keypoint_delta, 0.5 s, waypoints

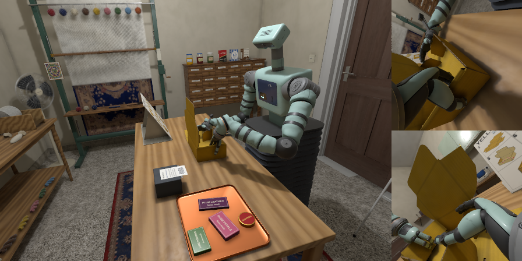R 15 497 1149, 25 0 -97, -96 -11 -25, 71, tips 23 -1 105, 18 82 106, 7 84 105. L 71 536 953, -20 96 -21, 28 -15 -95, 28, tips 12 -22 103, 17 -62 105, 3 -62 104. Base. Camera 576, -2 39 92, 100 6 0

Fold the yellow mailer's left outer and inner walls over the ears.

R500506500505500501496499498t489499500i500500500m497498500 L502502501494501513504497476t503483496i500514497m500507499 B500500500
